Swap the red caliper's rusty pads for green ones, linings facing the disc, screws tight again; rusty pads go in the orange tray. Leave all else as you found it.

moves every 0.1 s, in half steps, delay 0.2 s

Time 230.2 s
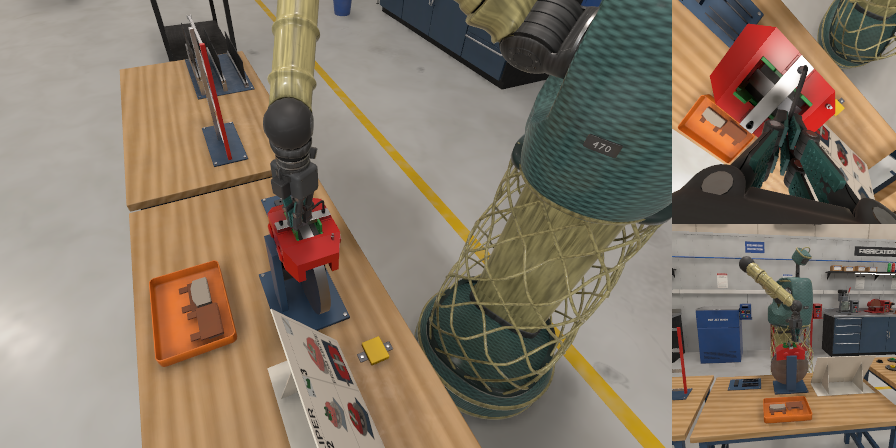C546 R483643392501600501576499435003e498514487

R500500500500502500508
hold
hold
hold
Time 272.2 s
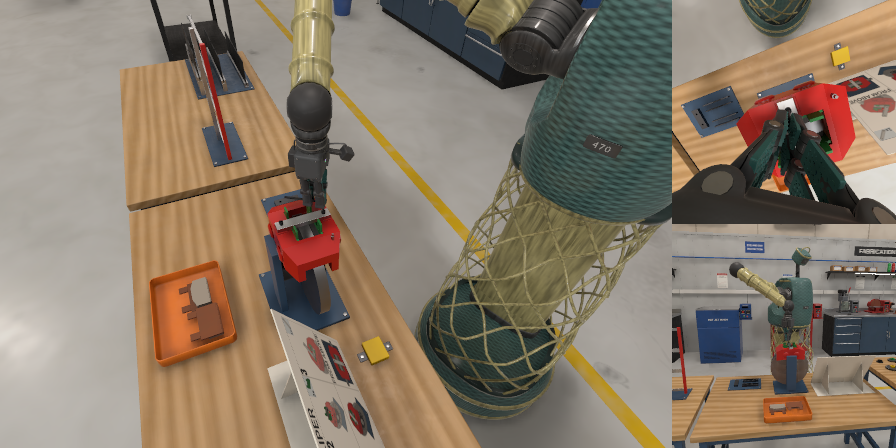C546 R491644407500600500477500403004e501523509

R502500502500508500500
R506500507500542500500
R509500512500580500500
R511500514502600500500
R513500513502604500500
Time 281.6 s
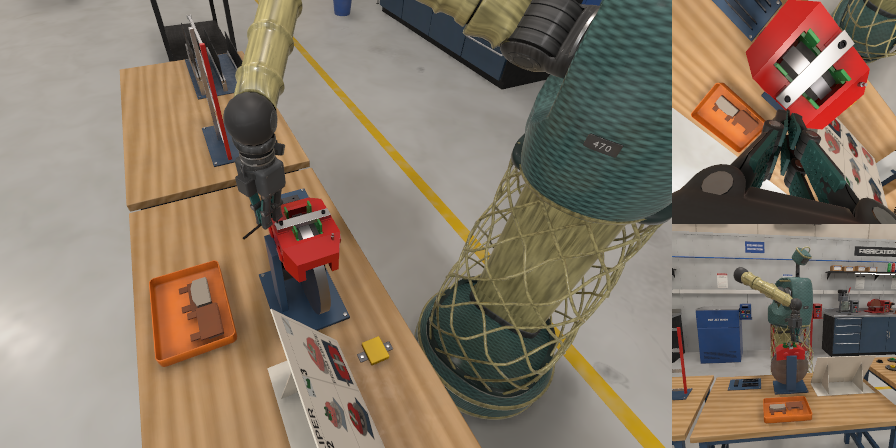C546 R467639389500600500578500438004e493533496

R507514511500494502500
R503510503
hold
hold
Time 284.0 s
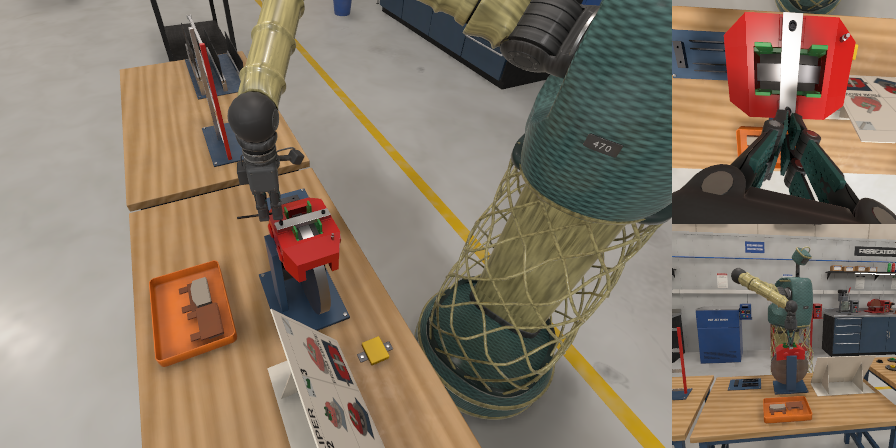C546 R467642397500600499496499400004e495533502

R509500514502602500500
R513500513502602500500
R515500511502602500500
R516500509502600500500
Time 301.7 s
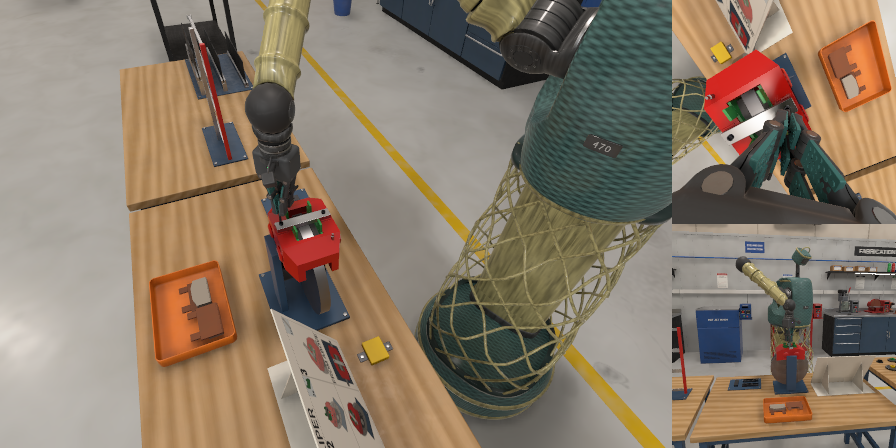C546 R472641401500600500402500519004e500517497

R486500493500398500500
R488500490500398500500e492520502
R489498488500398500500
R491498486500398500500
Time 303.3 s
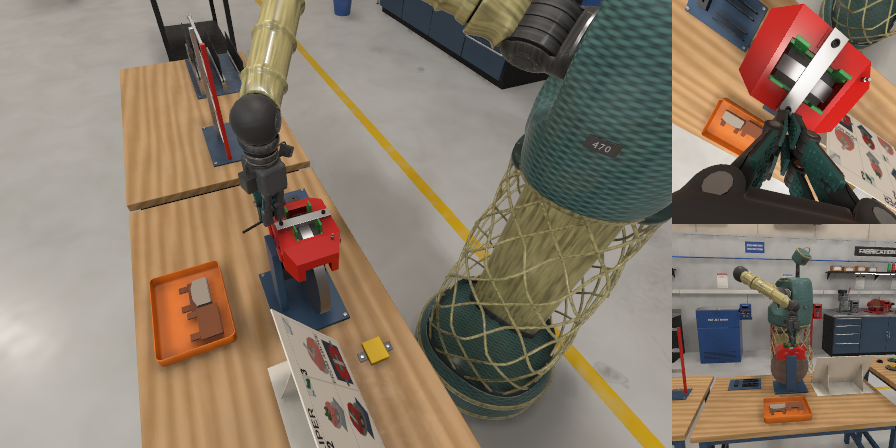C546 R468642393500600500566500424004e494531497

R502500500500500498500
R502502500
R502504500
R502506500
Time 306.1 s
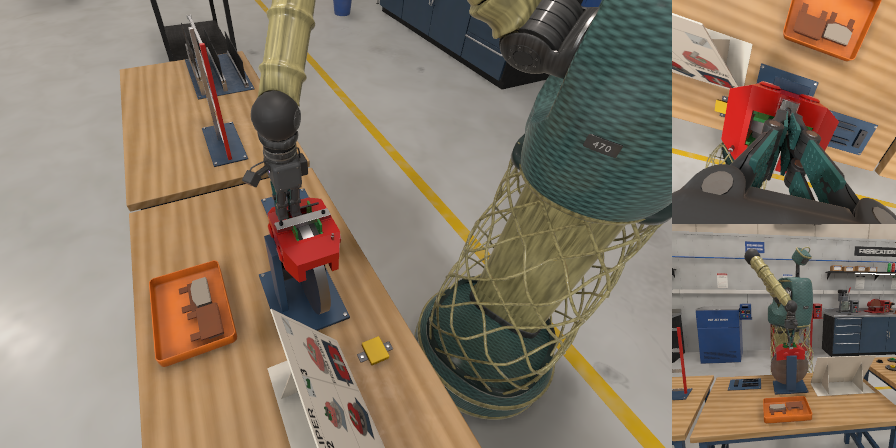C546 R477643397500600500478500598004e505498475

R496500482500610502500e527458412
R494500483502612502500e529462411
R491500486502610502500e529468411
R487500489502610502500e530470413
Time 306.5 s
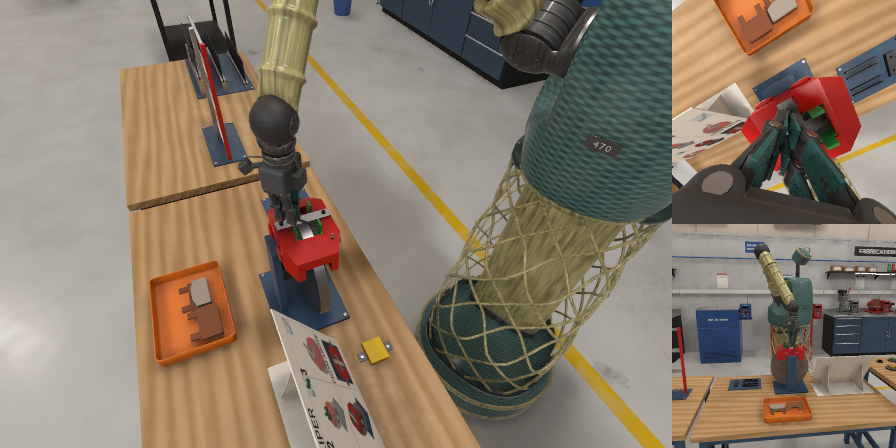C546 R476643394501600499556500583004e511490458

R486500491500608502500e531476417
R487496495500592502500e526482433
R493490497502550502500e516488470
R500486500502500500500e502496510
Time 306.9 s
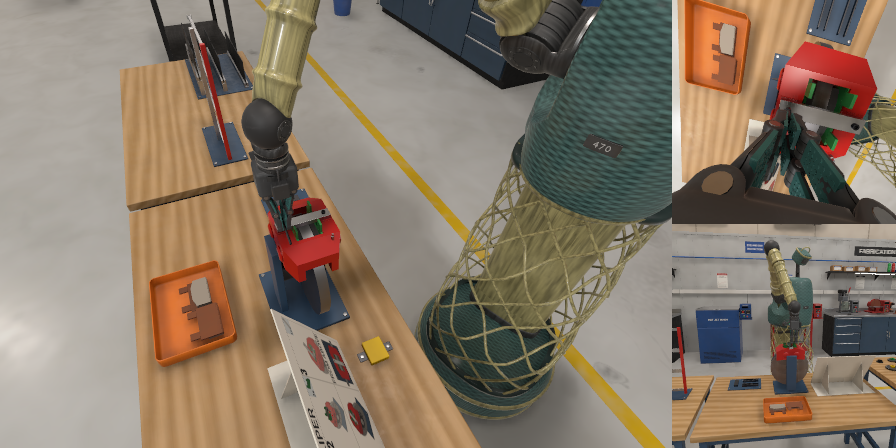C546 R473643392500600499598500521004e516485442

R509490504500448500500e488506546
R514494507498414500500e478514566
R514498509498400500500
R515500511500400500500
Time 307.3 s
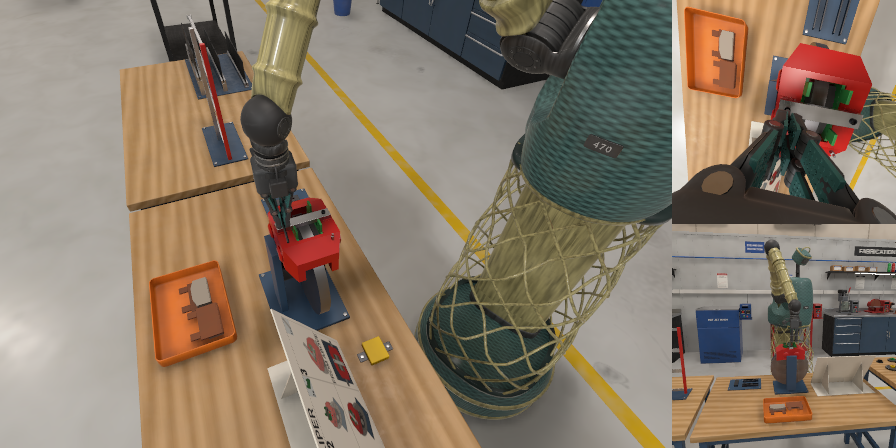C546 R474641392500600500588500547004e515485449

R513500511500400500500
R509500514500400498500
R506500517500400498500e477538579
R502500518500400500500
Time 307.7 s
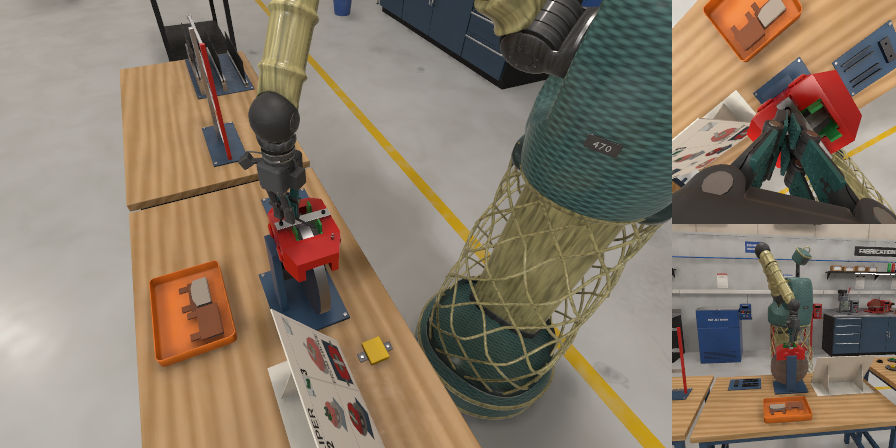C546 R477641395500600500533500594004e509492466

R501498514500400500500
R499498515500400500500
R495500513498400500500
R491500514498400500500
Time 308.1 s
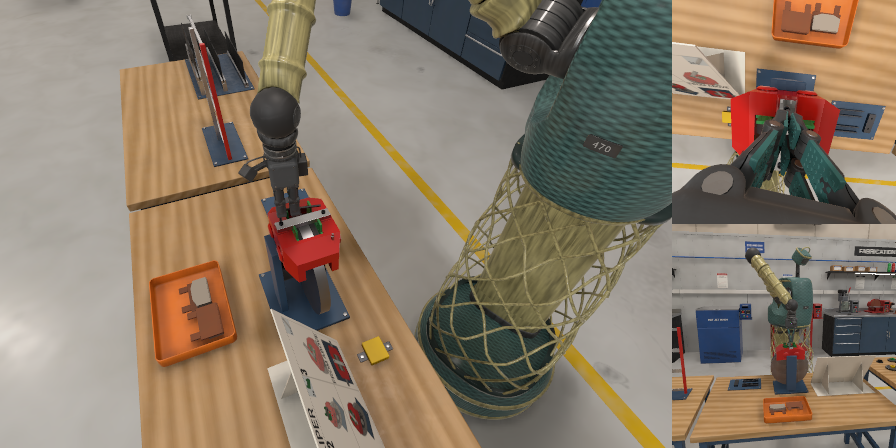C546 R476641398500600500461500592004e504501481

R488500511500402500500e488542548
R487500507500400500500e488540538
R487500505500400500500
R486498501500400500500
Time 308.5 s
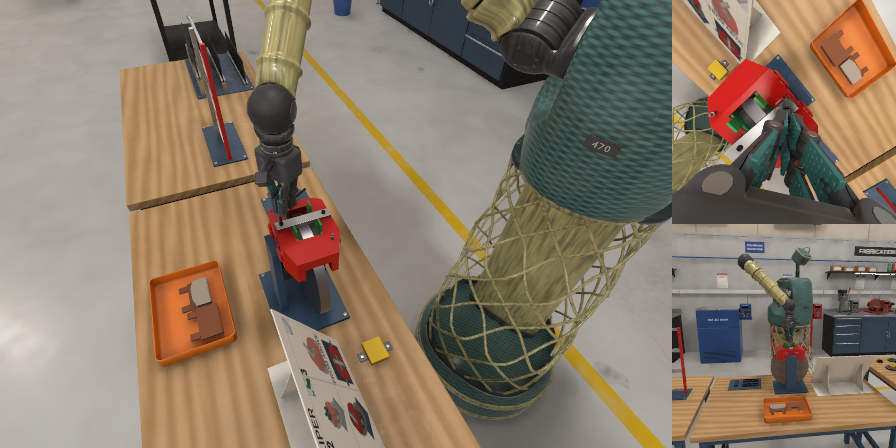C546 R474641401500600499413501549004e502509491

R486500501500400500500
R485500497500400500500
R486500493500400500500
R487498489500398500500
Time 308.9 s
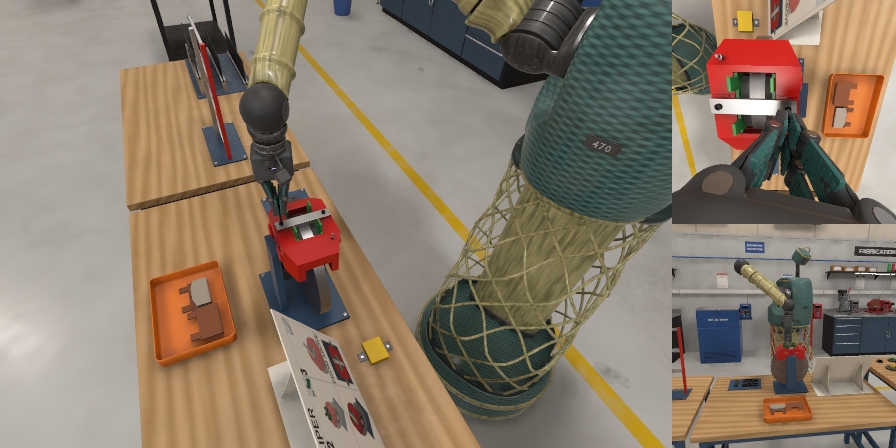C546 R470641401500600500405500469004e499519499

R489498488498398500500
R491500488498408500500
R493502489500432500500
R498502492500458500500
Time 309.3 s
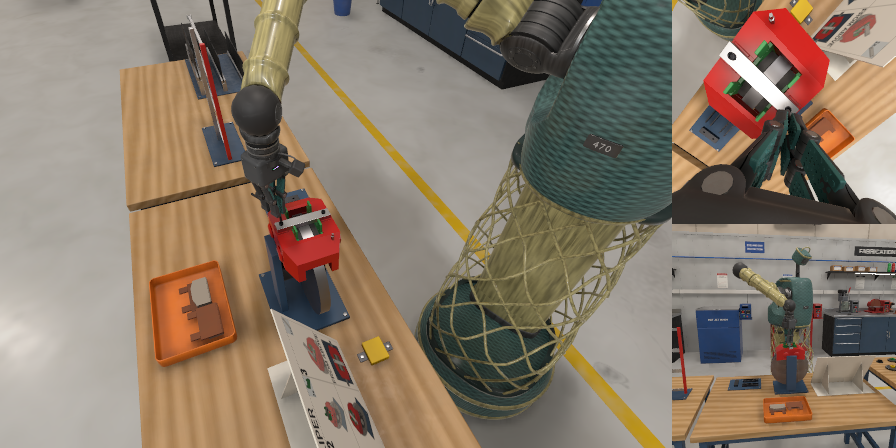C546 R468641399500600499443500418004e497524500

R501502496500480500500
hold
hold
hold
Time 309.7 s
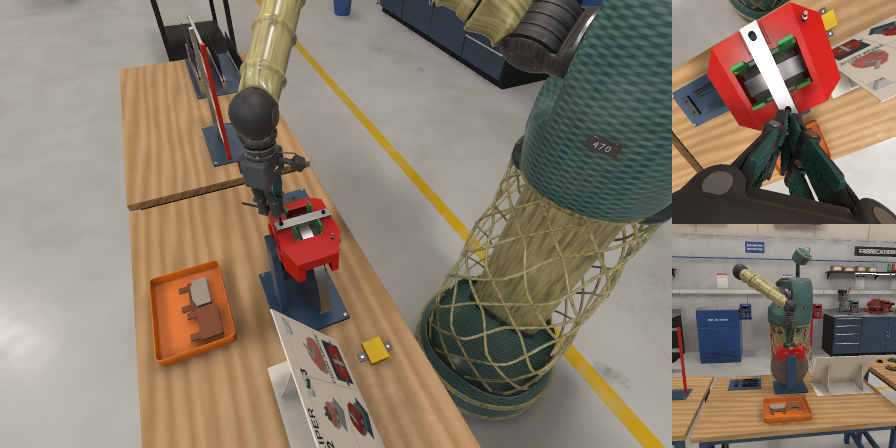C546 R467642398501600500468500405004e496526499

R502502498
R503504497500500502500
R504506499
R502506500
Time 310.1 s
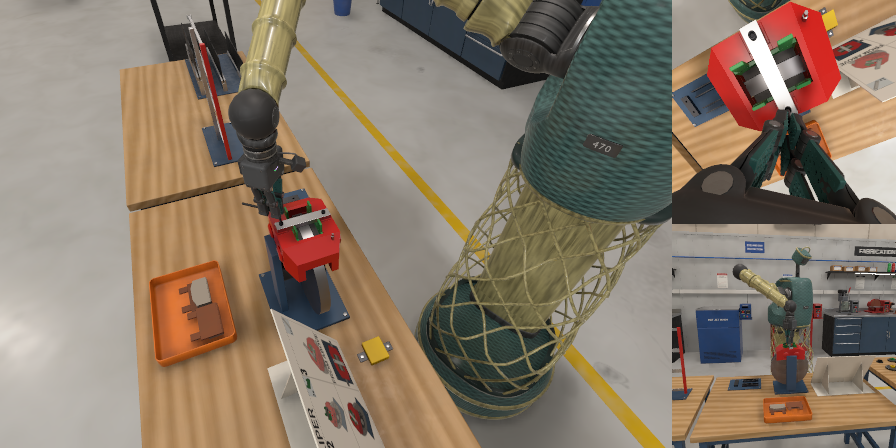C546 R467642398500600500468500405004e496526499

hold
hold
R505500505500544500500e505486497
R509500512500586500500
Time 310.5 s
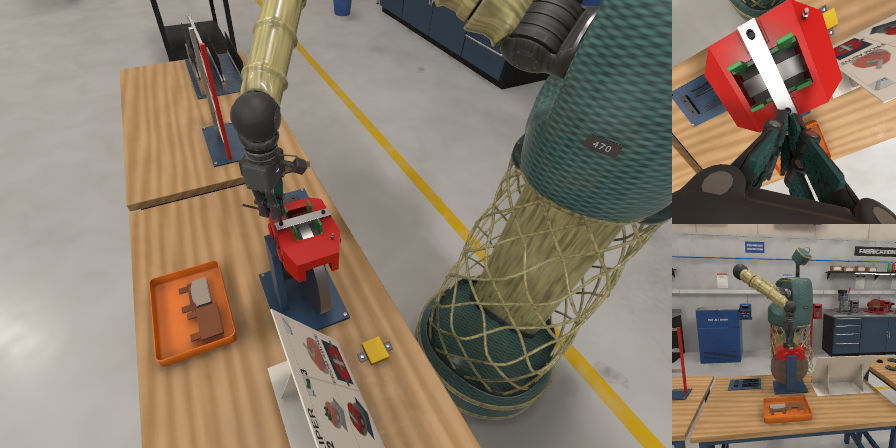C546 R467643398500600500468500405004e496527499

R513500513500604500500
R517500511502604500500
R518500506502604500500
R519500504502604500500
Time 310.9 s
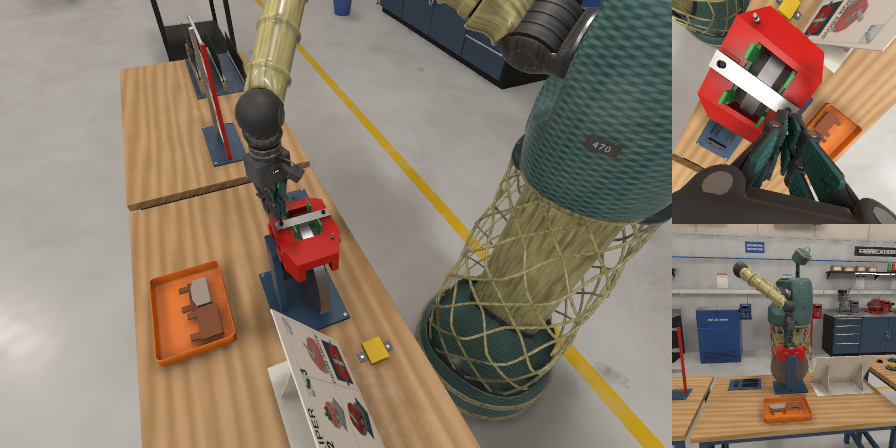C546 R469643400500600499420499440004e497523499

R518500500500606500500
R518500498500604498500
R517500494500602498500e510456463
R516500490500604498500e510454455
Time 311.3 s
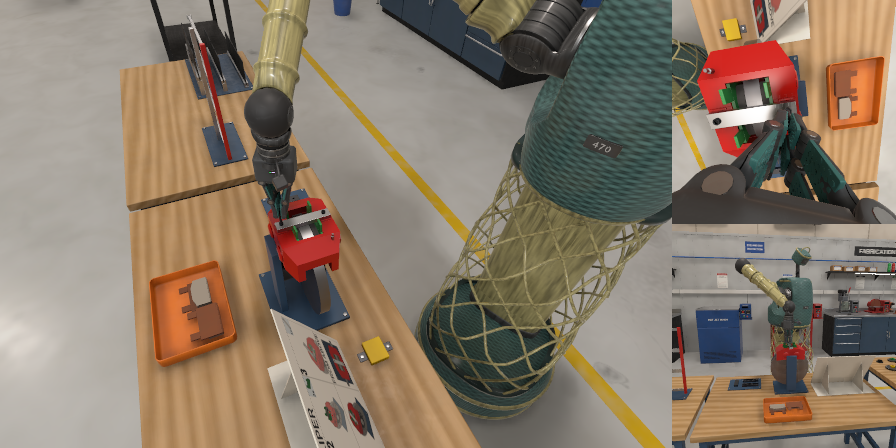C546 R473643401499600500403499523004e500515494

R516500488502602500500e511456448
R513500485502604500500e512458446
R509500484500604498500e514458444
R506500482500604498500e515458437
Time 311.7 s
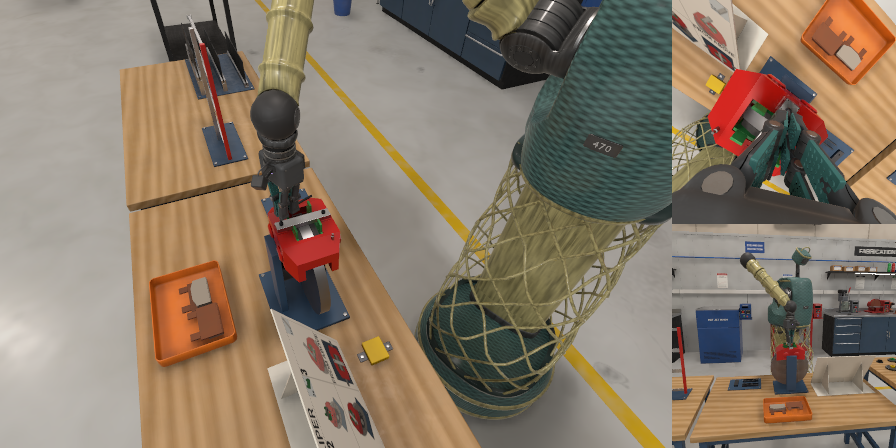C546 R476643399499600500446499584004e503504483

R504500483500604500500e518458432
R500500482500602502500e519458428
R496500482500602502500
R494500483500604502500
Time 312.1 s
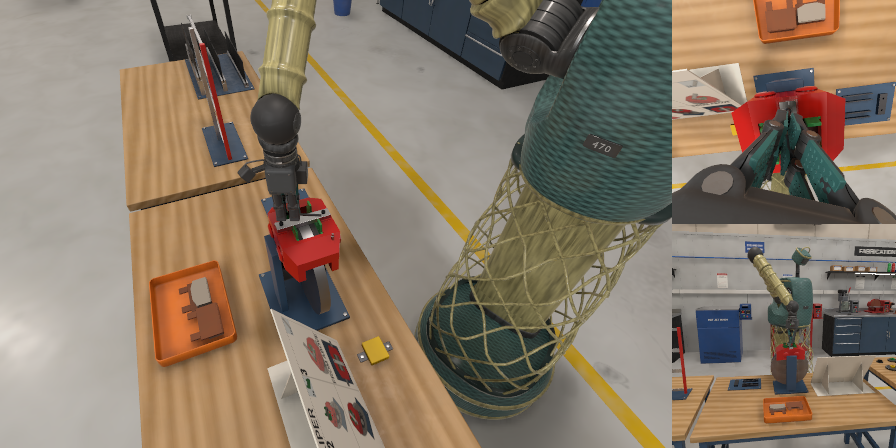C546 R477643396500600500510500599004e505498473

R491500486500604502500
R489500488500604502500
R486500491500604502500
R486500493500596502500
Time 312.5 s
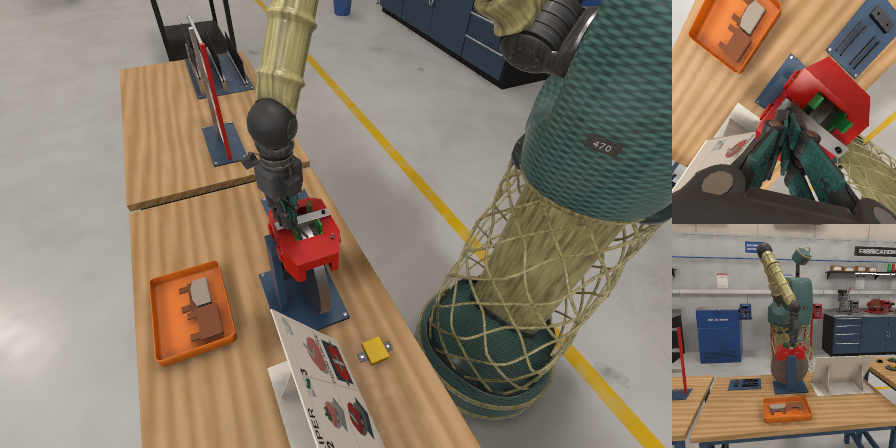C546 R475643392500600500583500556004e511489454

R491494496500560502500
R498488498500516502500
R506486501500462502500e501496522
R515492505500420500500e489508552
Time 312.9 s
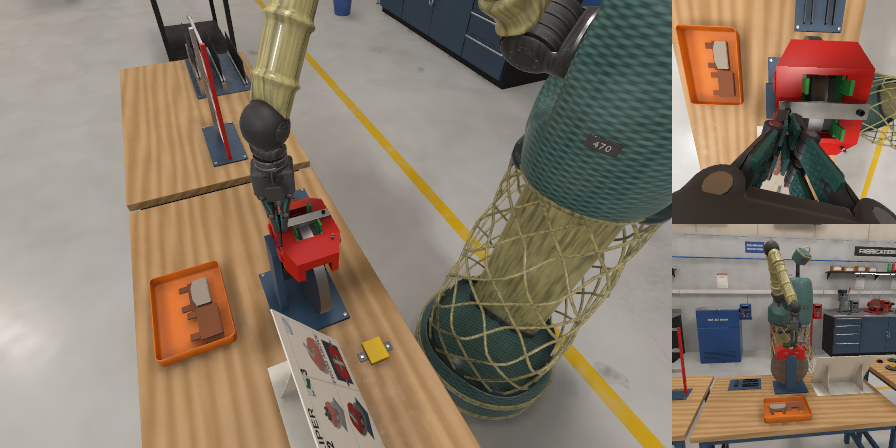C546 R473643391500600500599500514004e514486445

R516498509500402500500e479520568
R513498511500400498500e474526578
R511498512500402498500
R511500514500402500500
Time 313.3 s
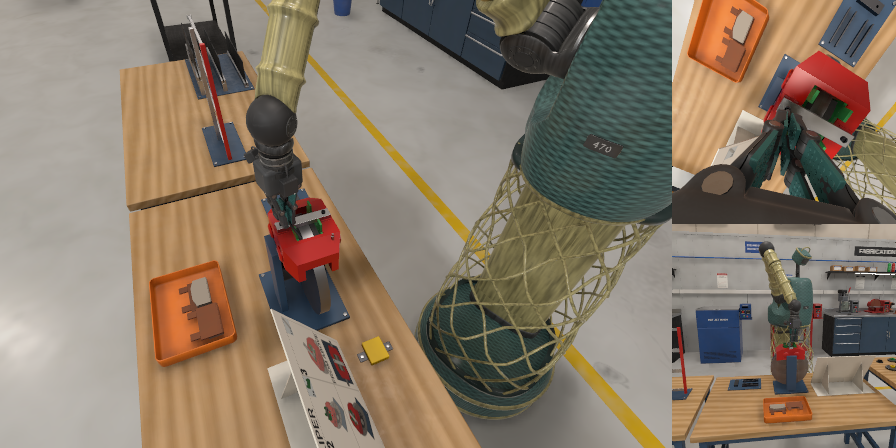C546 R475641392499600500575500566004e512488454

R509500514500400500500
R504500516500400500500
R500500516500400498500
R497500515500400498500e484542565
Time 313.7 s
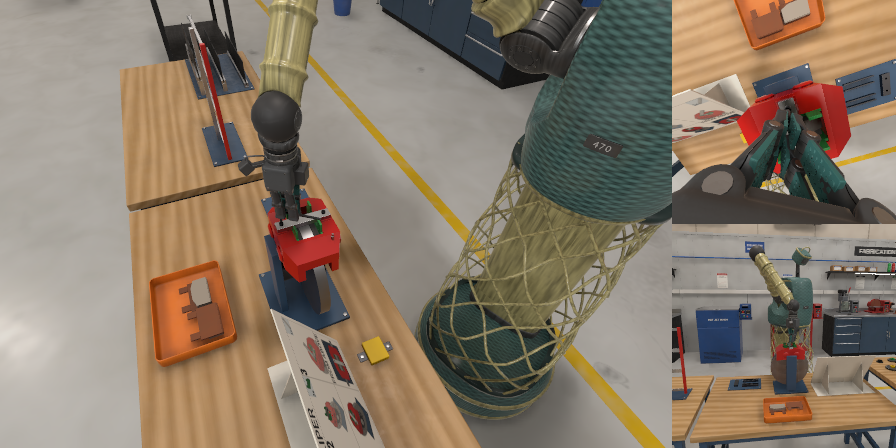C546 R477641396500600500503500600004e506497475

R495500515500402500500
R494498512500402500500
R492498510500400500500
R488500511500398500500
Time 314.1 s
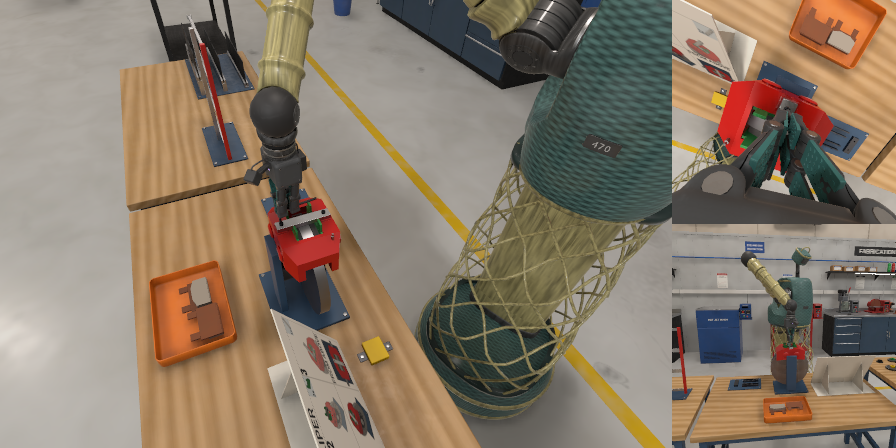C546 R476642399500600500442500581004e503504485

R485502507500400500500
R484500504500400500500
R485498499500400500500
R485498497500400500500e491528514
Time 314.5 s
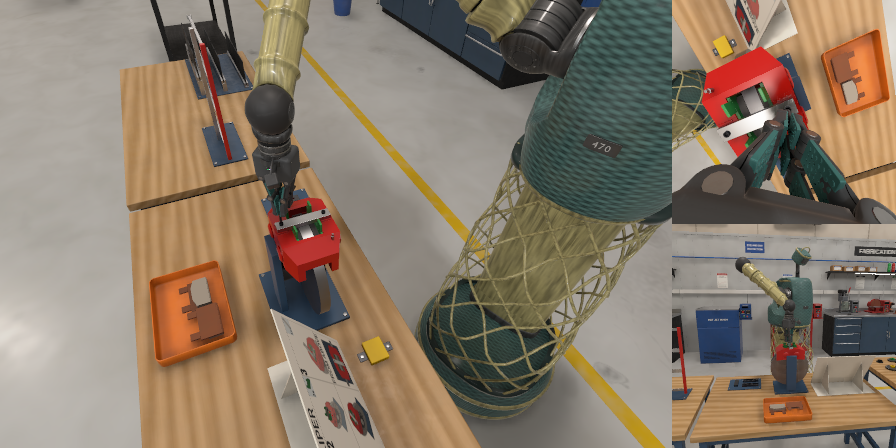C546 R472642401500600500401500510004e500516497

R487500495500400500500
R485500489500400500500
R489500488500400500500
R491498488500404500500
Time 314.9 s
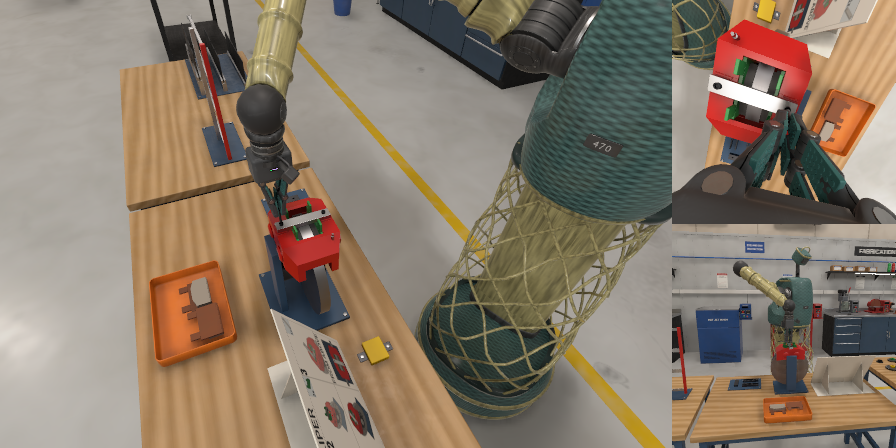C546 R469641400500600500414500449004e498521499

R493500489500424500500
R498502492500450500500
R501502496500476500500
R502502498500492500500
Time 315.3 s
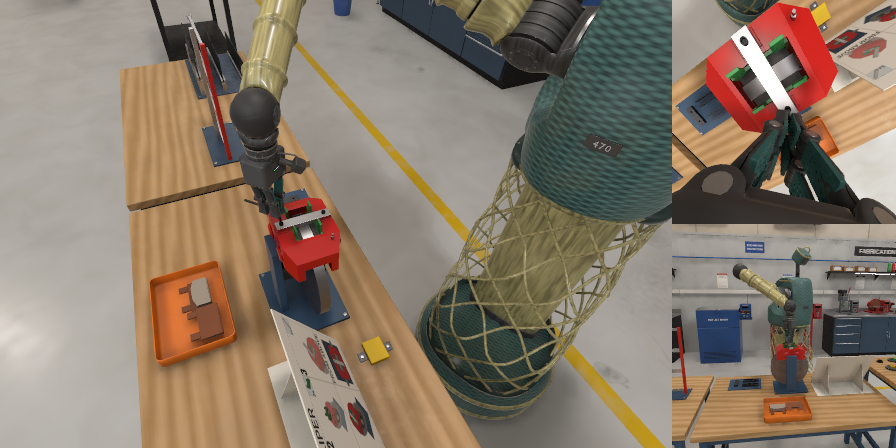C546 R467642398500600500463500407004e496526499

hold
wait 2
R502500500
R504502499500498500500
R502504500
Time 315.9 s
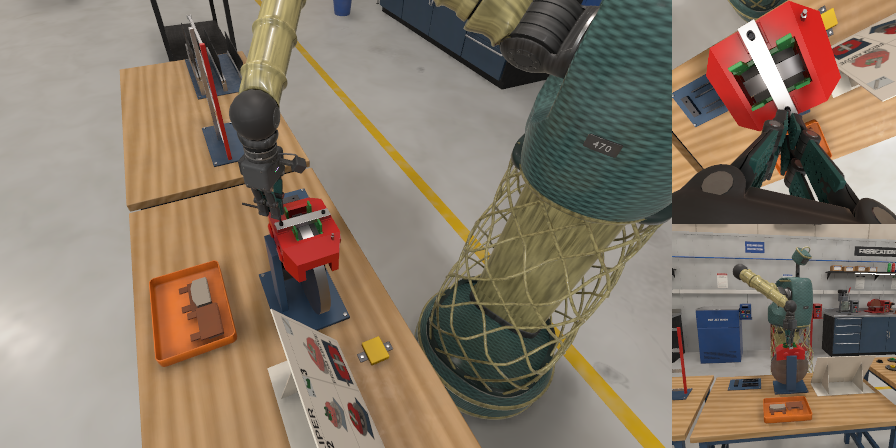C546 R467642398500600500467500406004e496526499

R502504500
hold
hold
hold
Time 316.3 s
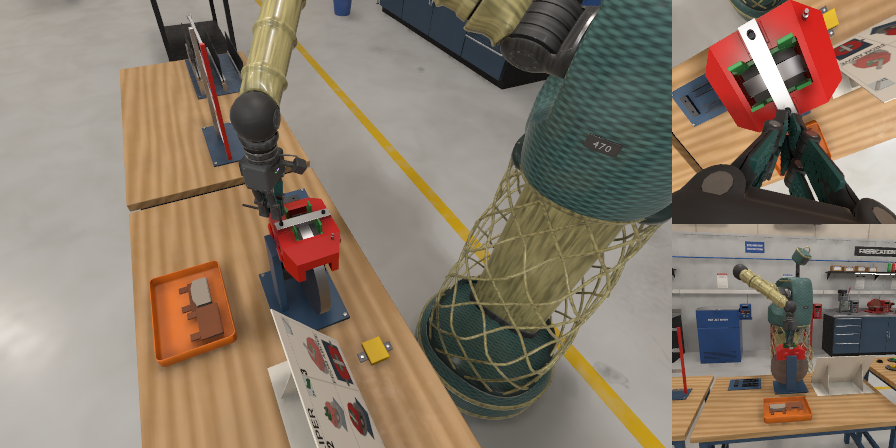C546 R467643398500600500468500405004e496527499

R505498505500544500500
R509498512500586500500
R513498513500602500500
R517498511500602500500e510470492
R518498506502604500500e509468484
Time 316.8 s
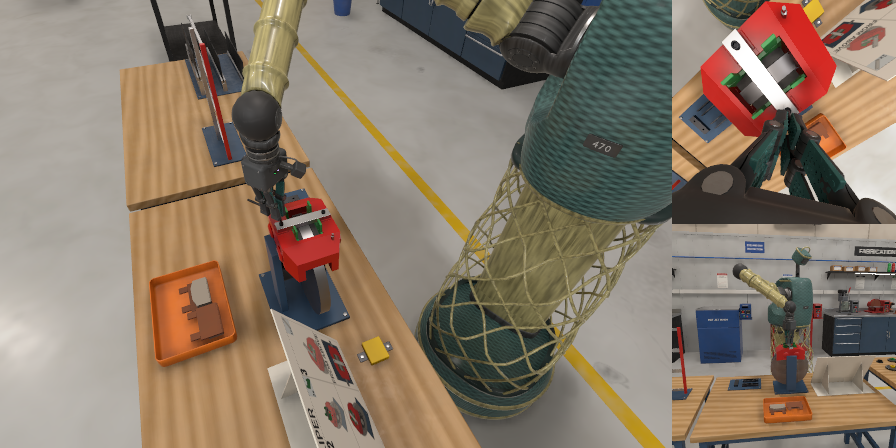C546 R468643400500600499433499426004e497524500

R519498504502604500500e508468482
R518498500500604500500e509466477
R518498498500604498500
R517498494500604498500
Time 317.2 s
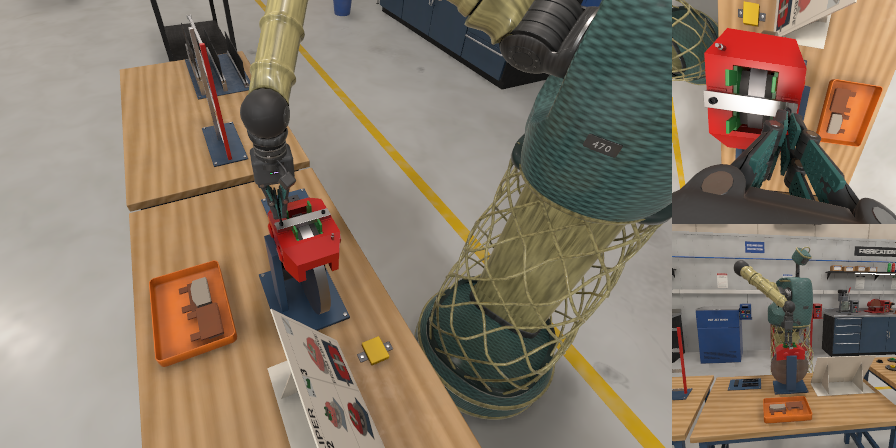C546 R472643401499600500400499493004e499517496

R517498492500604500500
R516498488500604500500
R513498485500602500500
R511498483500604500500
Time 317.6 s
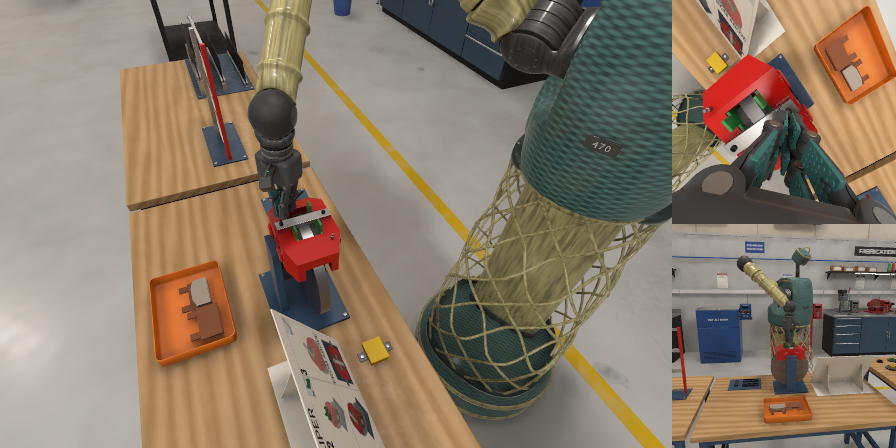C546 R475644400499600500418500558004e501511491

R506498482500604500500e515454437
R504498483500606500500e517454431
R500498482500604500500e519458430
R496498482500604502500
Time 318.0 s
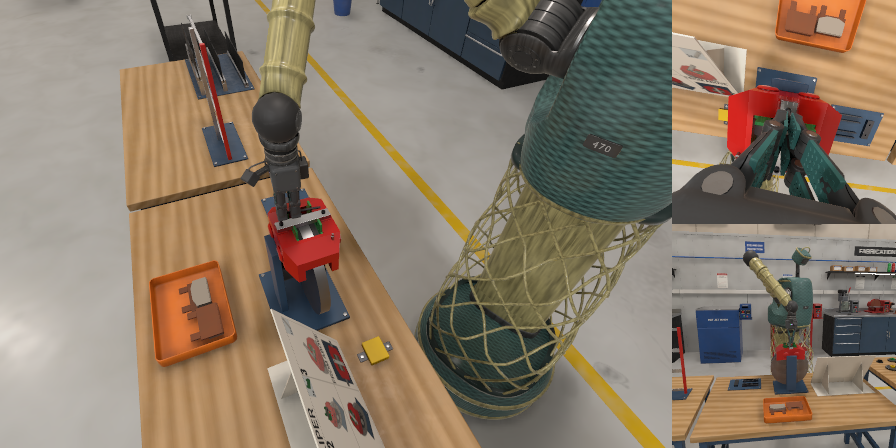C546 R477644397500600500491500600004e504499475

R494498483500604502500
R491498486500604502500
R489498488500604502500
R488498490500604502500
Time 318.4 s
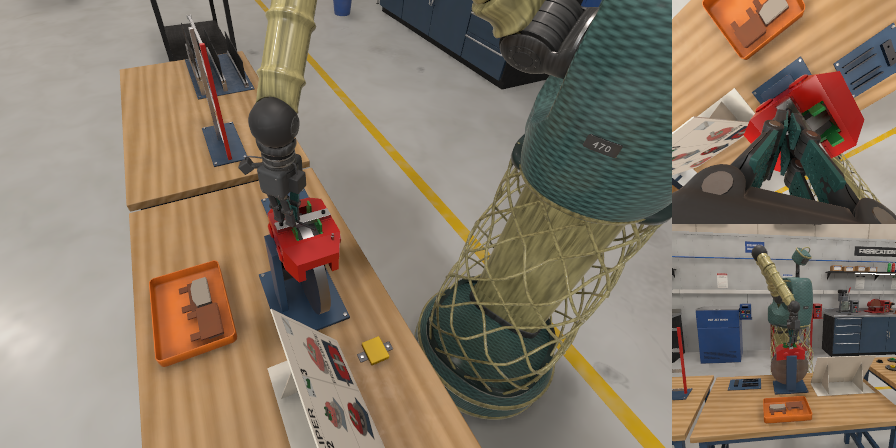C546 R476644393501600500563500578004e509492460

R486498493500596502500
R491492496500560502500
R500486498501514504500
R509486502500460502500e502496518
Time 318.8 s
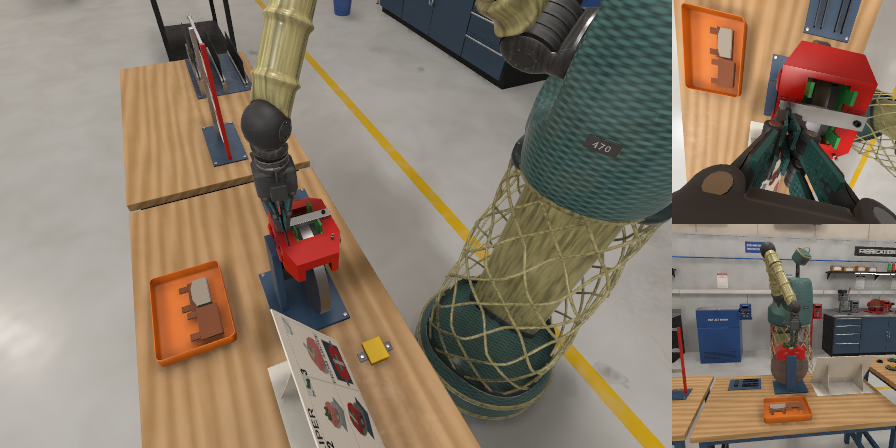C546 R473644391501600499599499517004e513488449

R515492505500420500500
R514498509500402500500
R513500511500398500500
R511500512500400498500
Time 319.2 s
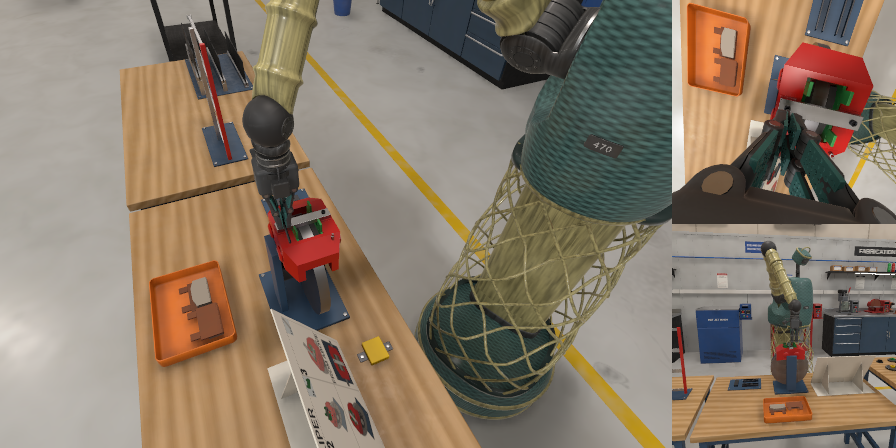C546 R475641392500600500587500550004e511489457

R511498512500400498500
R507498515500400500500e479536570
R504500518500400500500e483536563
R502500516500400500500
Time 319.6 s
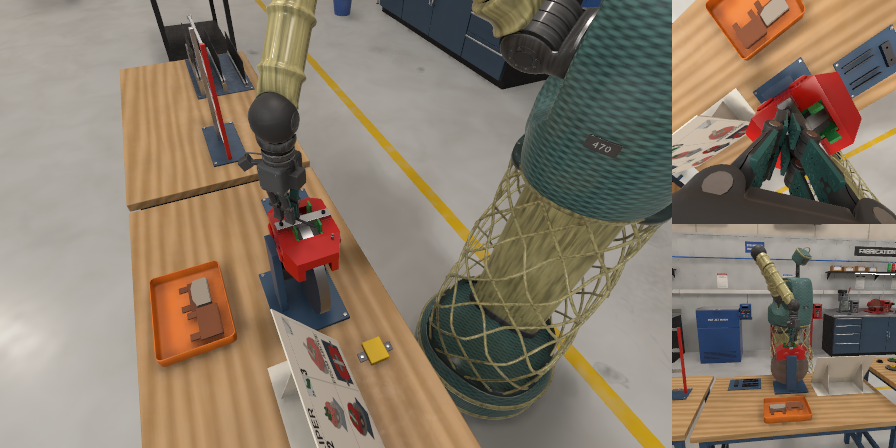C546 R476641394500600500538500592004e507495470

R500500516500402500500
R495498515500400500500
R493500514500400500500
R490500510500400500500
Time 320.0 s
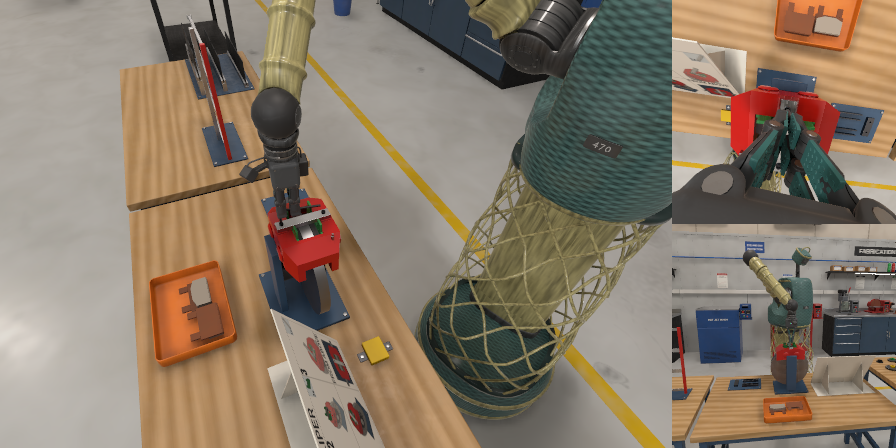C546 R476641398500600500458500591004e502506487

R488500509500400500500
R487500505500400500500
R484500504500400500500e491532523
R484498500500400500500
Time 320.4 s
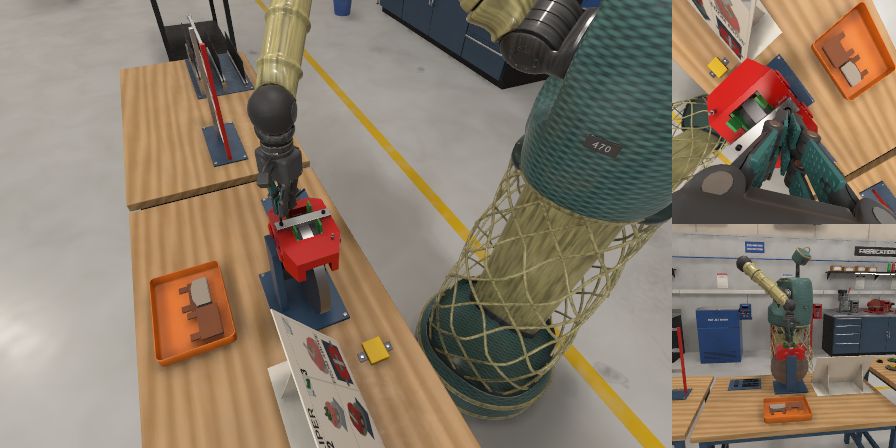C546 R474641401500600500407500537004e500516497

R485498495500400500500
R487500495500400500500
R488500492500400500500
R489500488500400500500
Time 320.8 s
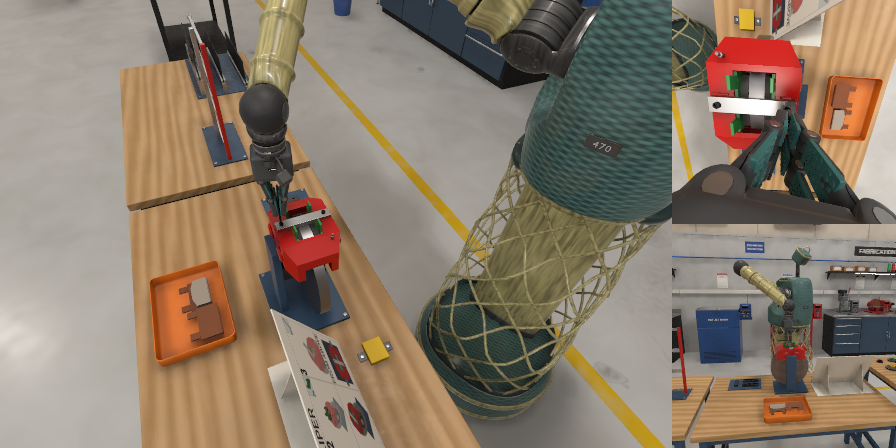C546 R470641401500600500406500465004e498522500

R491500486500404500500
R493500489500426500500
R498500492500450500500
R501502496500474500500
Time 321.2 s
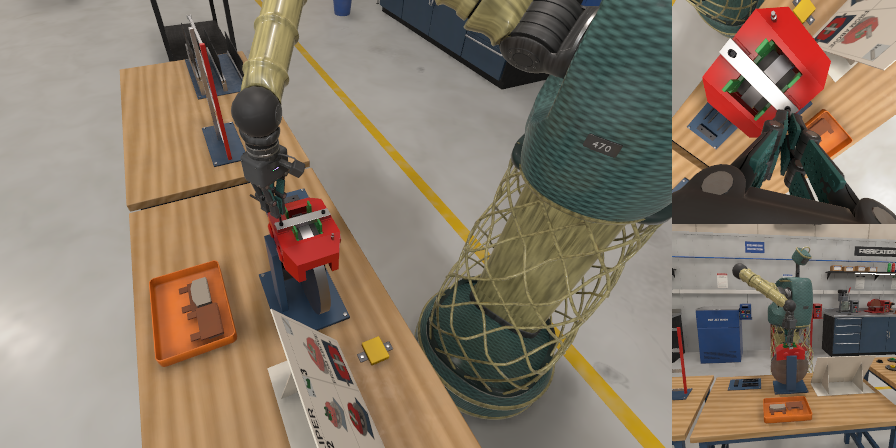C546 R468642399500600500446500416004e496526500

hold
hold
hold
R502502502
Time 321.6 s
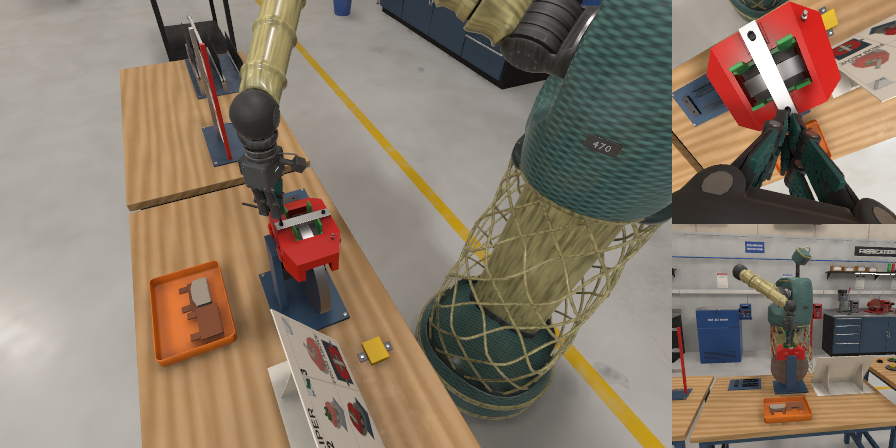C546 R467642398500600500467500406004e496527499

R502504502
R502506500500498500500
R502506498
R502504500
hold
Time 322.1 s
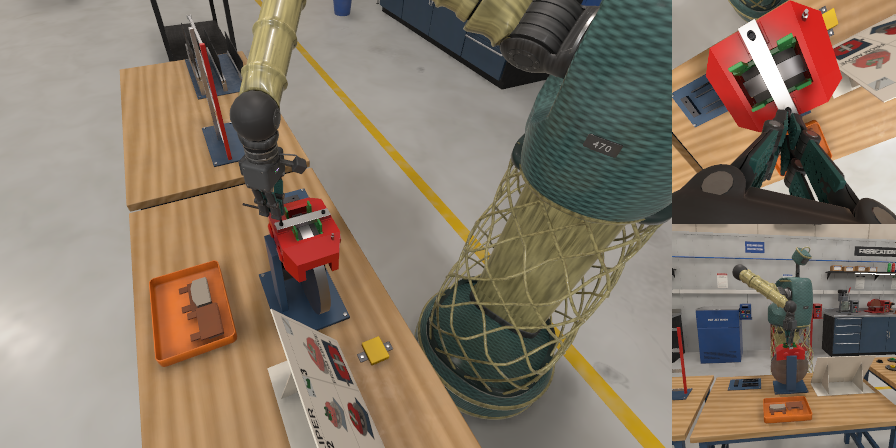C546 R467643398500600500468500405004e495528499

hold
R505500505500540500500
R508500510500578500500
R511500512500594502500
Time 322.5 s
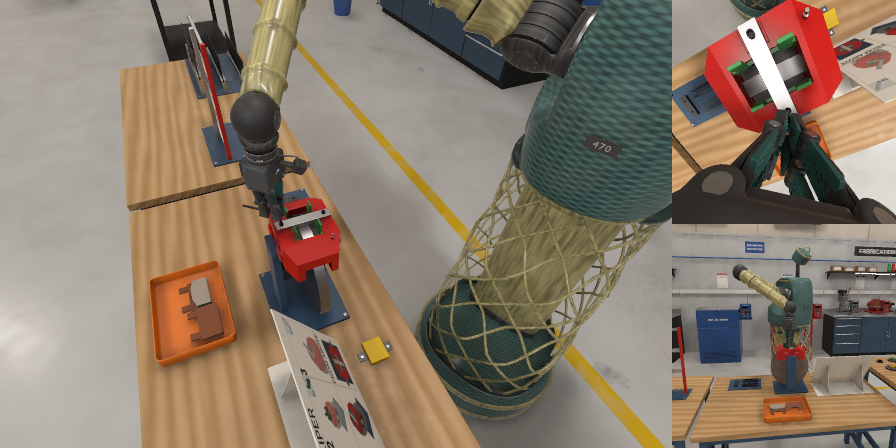C546 R467644398500600500465500406004e495528499

R513500511502594500500e509474494
R514500509502594500500
R516500507502594500500
R517500504500594500500
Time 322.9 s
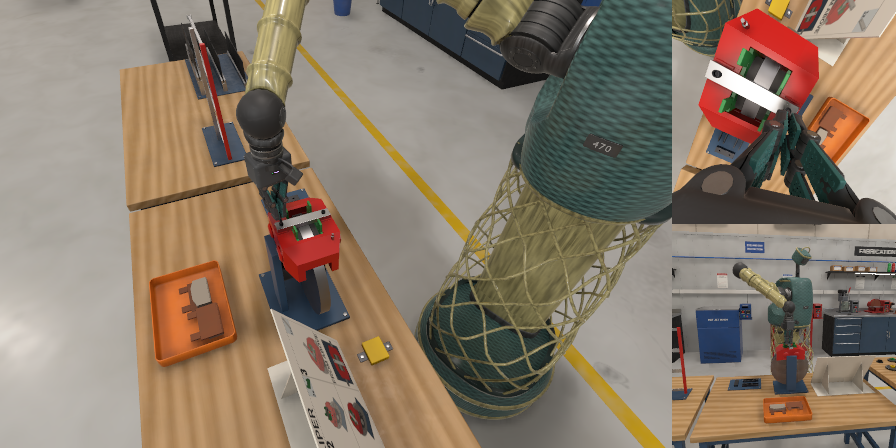C546 R470644401500600499410499457004e498523499

R518500500500594500500
R518500498502594498500
R517500494502594498500
R515500493502594498500
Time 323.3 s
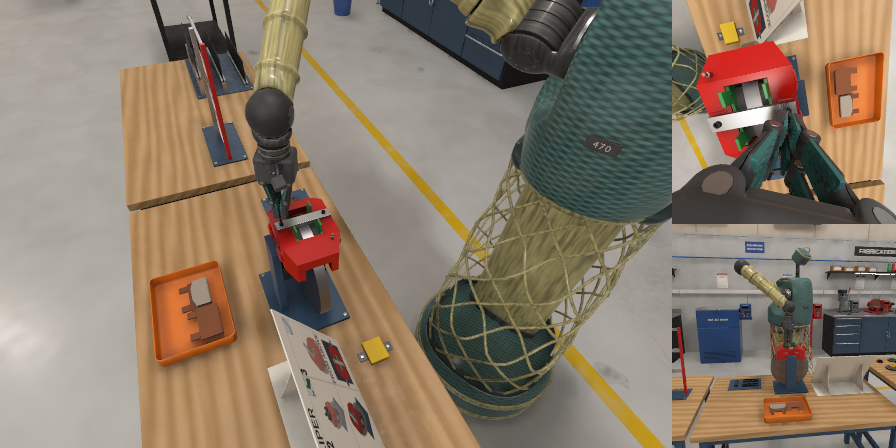C546 R473644401499600499401499517004e499518497

R514500491500592500500
R512500491500582500500
R508500492500570500500
R506500490500564498500
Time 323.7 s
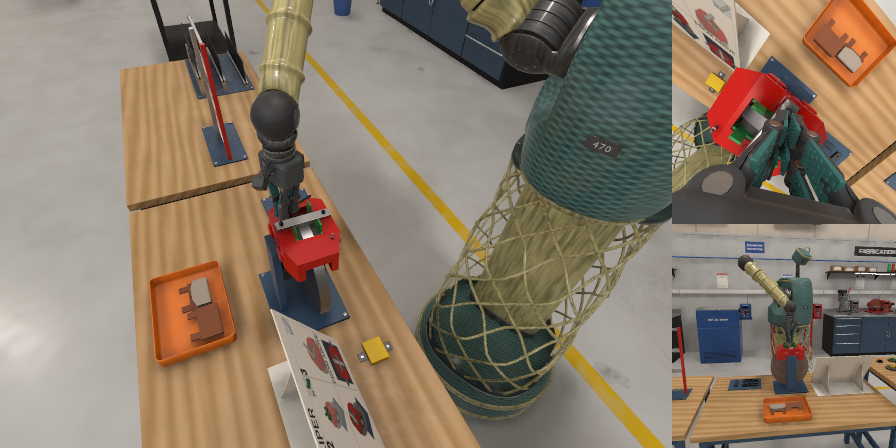C546 R476644399499600500439500579004e501509489

R506500490500564500500
R506500490500566500500e511468457
R504500491500566500500e510468455
R502500489500566500500e511472457
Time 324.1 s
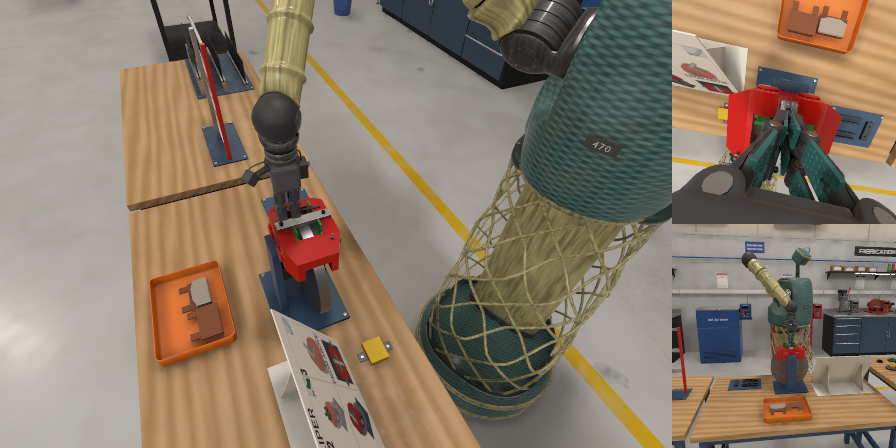C546 R477644397500600500475500597004e502506484

R502500491500562502500e511474457
R501500494500548502500e509480465
R501500496500534502500
R502500498500528502500
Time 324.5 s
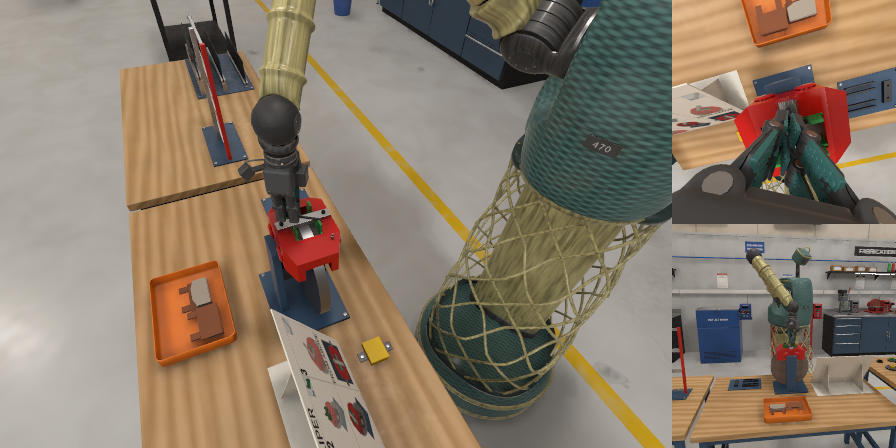C546 R477644395500600499521500598004e504499474

R502500498500526502500
R502500498502526500500
R502500498502526500500
R502500498502526502500
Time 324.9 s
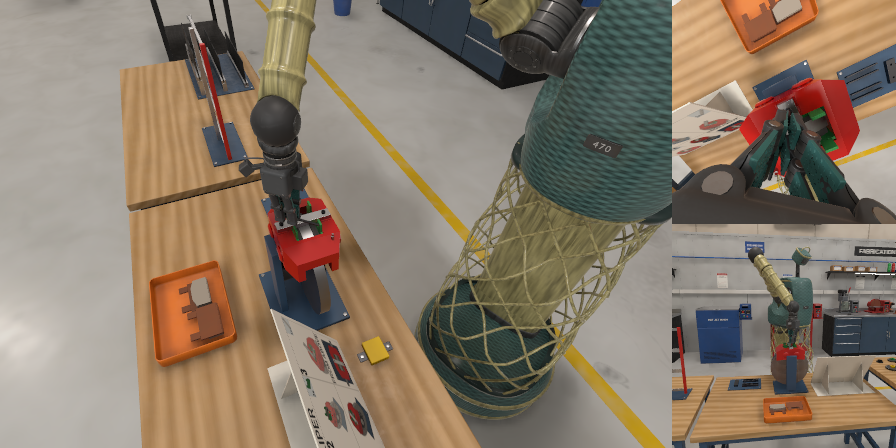C546 R476644394500600499536501593004e505498471

R502500498500526502500
R501500496500526502500
R502500498502526502500
R500500498502526502500
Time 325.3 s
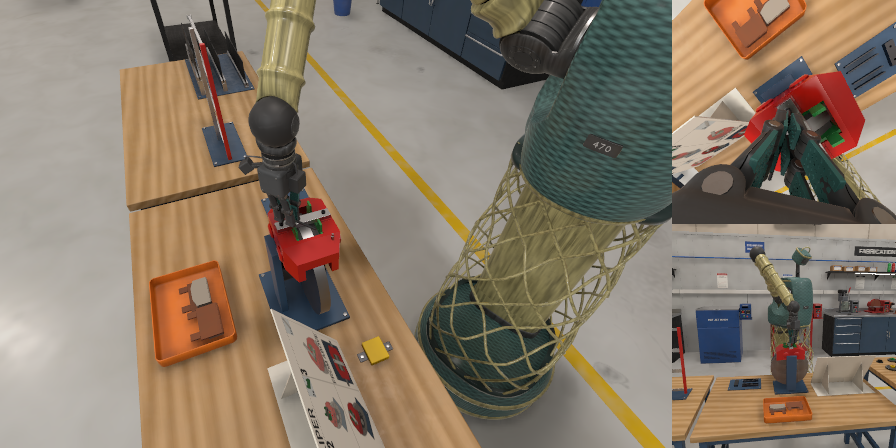C546 R476644394500600499550501587004e506496469

R500500498502528502500
R500500498502528502500
R500500498502528502500
R500500498502528502500
